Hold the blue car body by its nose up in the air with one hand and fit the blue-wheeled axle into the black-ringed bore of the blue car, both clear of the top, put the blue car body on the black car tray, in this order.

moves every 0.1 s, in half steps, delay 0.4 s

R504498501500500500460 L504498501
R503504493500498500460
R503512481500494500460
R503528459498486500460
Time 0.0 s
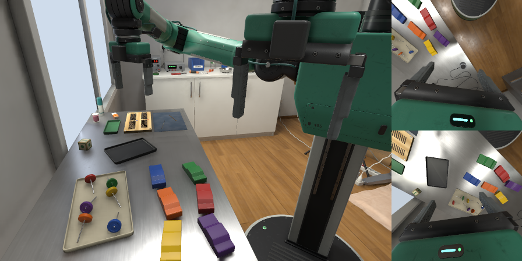C525 R455540409499600500584500446110e481508496 L529529321500600500584500446110e617495299

R503544437496480501463
R502560416496474501500
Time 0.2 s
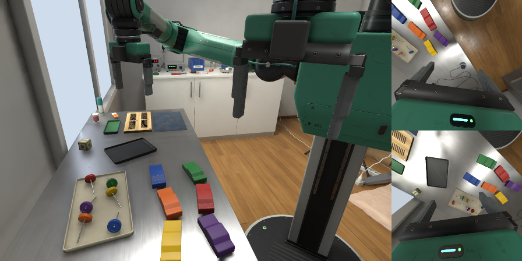C525 R455540409500600500584500446098e481508496 L529529321500600500584500446110e617495299

R504568402496470501500
R503574396494468501500
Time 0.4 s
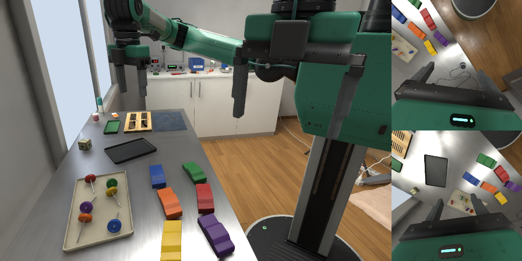C525 R455542406500600500586500449058e481505495 L529529321500600500584500446110e617495299

R502574394492468501500
R503574396492468501500
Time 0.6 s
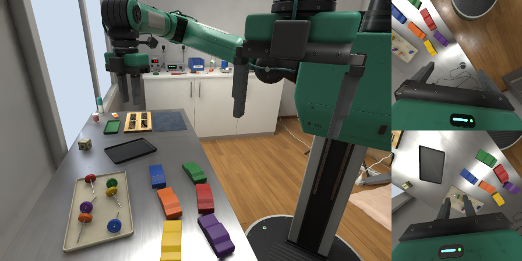C525 R455547399500600499590500456032e480498491 L529529321500600500584500446110e617495299

R505574396494468501500
R503574398494468501500
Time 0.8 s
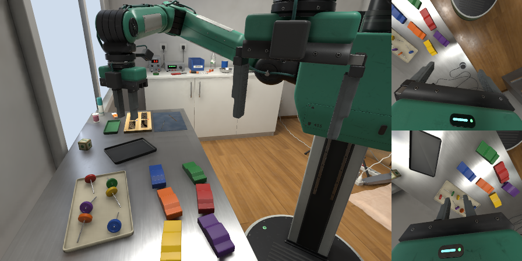C525 R455555388500600498594500466032e479490482 L529529321500600500584500446110e617495299

R502576404494468501500
R503574420494472503500
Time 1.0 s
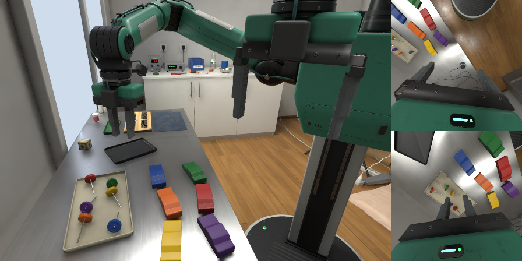C525 R454563377500600496597499477032e476486470 L529529321500600500584500446110e617495299

R502570443494476503500 L502498502
R503558467494482501500
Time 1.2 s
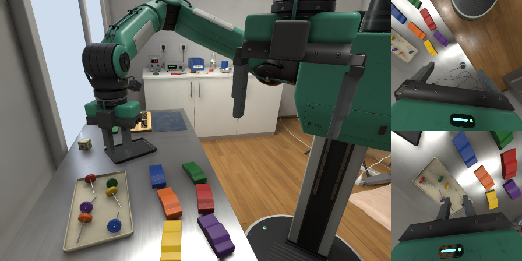C525 R454571366501600495599499489032e474485458 L529529321500600500584500446110e617495299

R502540488496488501500
R502520498498492500500
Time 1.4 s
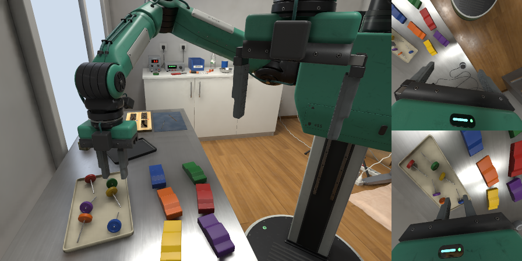C525 R454580356501600494600499500032e473487446 L529529321500600500584500446110e617495299

R502506500
hold
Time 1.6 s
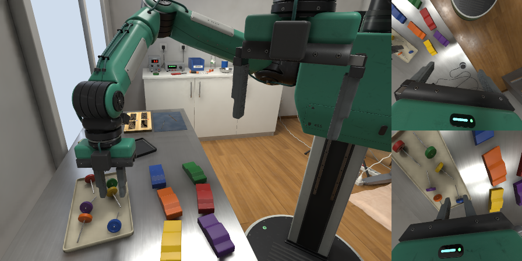C525 R454585352501600493600500506032e472490439 L529529321500600500584500446110e617495299

hold
hold
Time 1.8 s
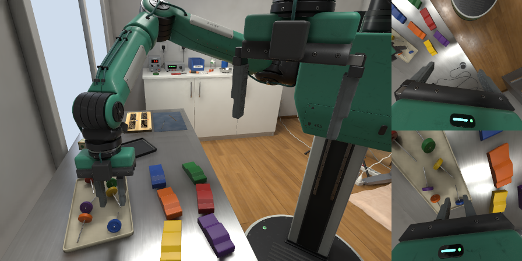C525 R454591350501600492599500512032e471493436 L528529321500600500584500446110e617495299

hold
hold
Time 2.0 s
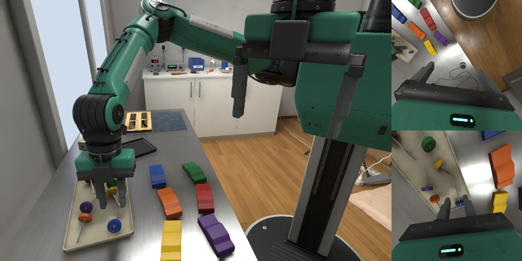C525 R454591350502600492599499513032e471493436 L529529321500600500584500446110e617494299

R505494503
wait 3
R505500493500498500500
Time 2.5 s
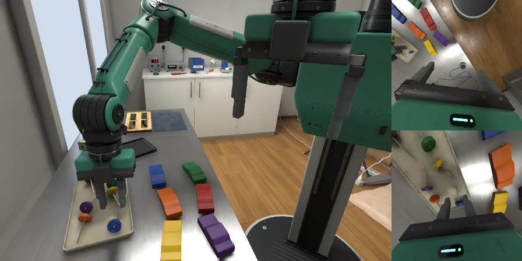C525 R454591350502600492599500513032e471493436 L529529321500600500584500446110e617495299

R508506485498494500500
R507518483498494502500
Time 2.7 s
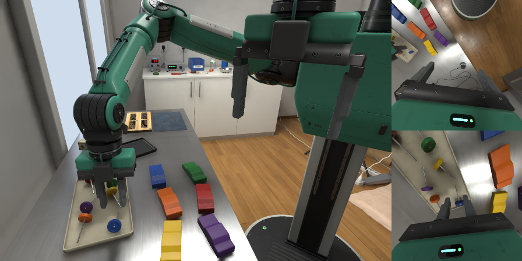C525 R454591350501600492599500513032e471493436 L529529321500600500584500446110e617495299

R506530487500494502500
R505536493
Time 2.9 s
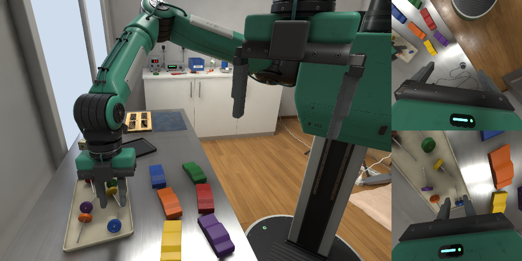C525 R454591350502600492599500513032e471493436 L529529321500600500584500446110e617495299

R504536497
R502526500
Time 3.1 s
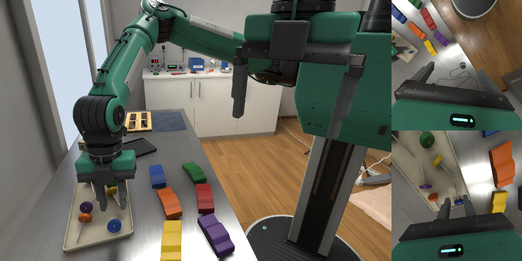C525 R455592348502600491599500515032e471493435 L529529321500600500584500446110e617495299

R502514502
hold
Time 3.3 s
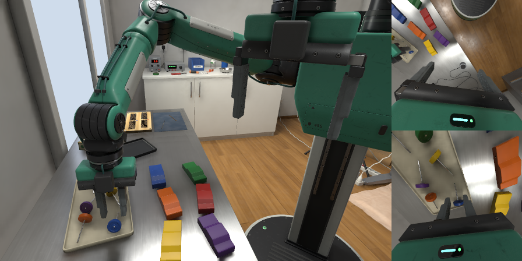C525 R455595347501600491599500517032e471495432 L529529321500600500584500446110e617495299

hold
hold
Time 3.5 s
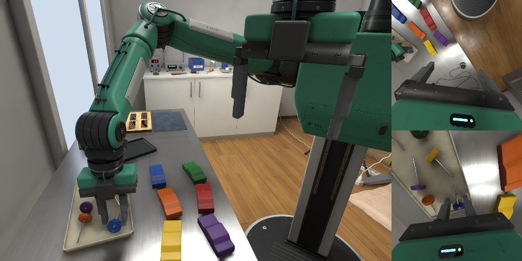C525 R455600347501600492598500517032e471497430 L528529321500600500584500446110e616495299

R502498502500500500468 L504498499500500500460
L504498499500500500460
